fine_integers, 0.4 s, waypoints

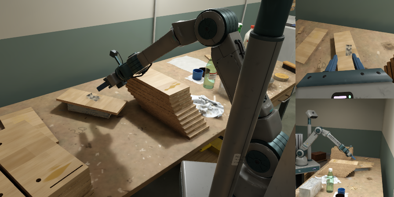R 455 564 157, 30 70 -65, 92 -40 0, 47. Camera -484 320 655, 86 4 -50, 7 -100 4
45516,56398,15671,-20855,-13749,-9690,4662

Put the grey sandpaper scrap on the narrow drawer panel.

45098,55947,16909,-20889,-13737,-9651,4662
